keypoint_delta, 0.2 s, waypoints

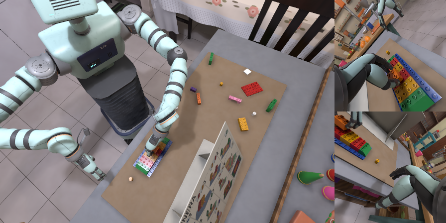R -334 729 104, 0 100 0, 63 0 -78, 76, tips 12 -5 104, 17 84 105, 3 84 105. L -107 749 191, -2 100 1, 57 0 82, 26, tips 13 -20 104, 18 -58 105, 3 -58 105. Base. Camera 819, -5 90 44, 100 6 0

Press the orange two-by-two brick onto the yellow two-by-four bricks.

R500500500497500503503500496t500500500i500500500m500500500 L497507500494499488512500511t502472490i499517495m500511496 B500500500
